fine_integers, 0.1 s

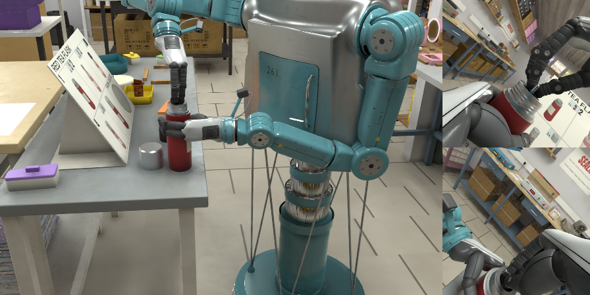R 421 -85 187, 5 5 -100, 50 86 7, 0, tips 15 40 124, 21 53 125, 5 53 125. L 424 -121 118, 17 -98 -1, -98 -17 0, 18, tips 15 -32 123, 20 -71 123, 4 -59 124. Base. Camera 1007 736 537, -59 -68 -43, -75 66 0
42100,-8463,18676,8017,29953,949,0,1496,4031,12354,2051,5304,12499,466,5318,12529,42425,-12053,11846,13469,-11317,13323,1848,1494,-3181,12260,2047,-7138,12314,406,-5920,12367,0,0,0

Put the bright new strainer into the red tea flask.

42101,-8463,18775,8016,29953,948,0,1445,3976,12355,2062,5309,12502,464,5321,12531,42434,-12058,11810,13469,-11324,13325,362,1539,-5401,11549,2066,-6529,12285,410,-4979,12035,-1,0,0
